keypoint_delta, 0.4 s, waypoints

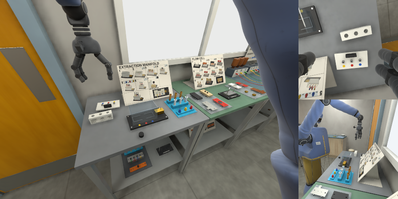R -272 196 488, 0 100 -2, -100 0 -9, 108, tips 0 -70 177, 15 61 178, -15 61 178. Base. Head -1 34. Camera 1377, 0 57 82, 100 0 0

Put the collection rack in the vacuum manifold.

R495530498469500499531500489t500514500i500481500m500481500 B500501500 E500500
